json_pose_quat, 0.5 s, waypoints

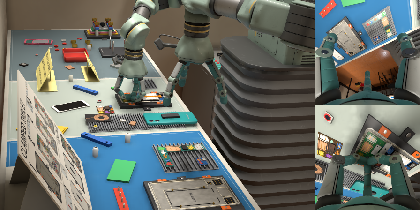R 467 -184 18, 0 0 -100, -100 -2 0, 0, tips 0 -8 129, 6 3 130, -7 4 130. L 409 263 221, 0 0 -100, 0 -100 0, 142, tips 0 82 147, 71 -41 147, -71 -41 147. Base. Camera 786 1410 696, -23 -89 -39, -97 22 6
{"right": {"position": [0.467, -0.184, 0.018], "rotation": [0.002, -0.714, 0.701, -0.001], "gripper": 0.000, "thumb": [0.000, -0.008, 0.129], "index": [0.006, 0.003, 0.130], "middle": [-0.007, 0.004, 0.130]}, "left": {"position": [0.409, 0.263, 0.221], "rotation": [0.000, 1.000, 0.000, -0.001], "gripper": 0.142, "thumb": [0.000, 0.082, 0.147], "index": [0.071, -0.041, 0.147], "middle": [-0.071, -0.041, 0.147]}, "base": [0.000, 0.000, 0.000]}

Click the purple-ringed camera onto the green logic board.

{"right": {"position": [0.470, -0.184, 0.038], "rotation": [-0.002, -0.720, 0.694, 0.001], "gripper": 0.007, "thumb": [0.000, -0.014, 0.133], "index": [0.012, 0.007, 0.132], "middle": [-0.011, 0.007, 0.132]}, "left": {"position": [0.410, 0.262, 0.221]}}
